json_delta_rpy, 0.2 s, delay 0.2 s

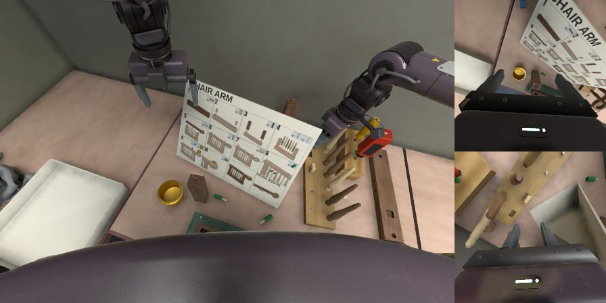R 464 -324 156, -5 20 -98, -56 80 20, 44. L 491 122 333, 0 0 -100, 0 -100 0, 110. Base. Camera 126 -4 684, 51 -2 -86, -4 -100 0

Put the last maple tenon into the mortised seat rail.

{"right": {"position": {"x": 3.4, "y": 1.4, "z": -10.9}, "rotation": {"roll": -1.5, "pitch": 0.7, "yaw": 7.6}}, "left": {"position": {"x": 0.3, "y": -0.1, "z": -0.5}}}
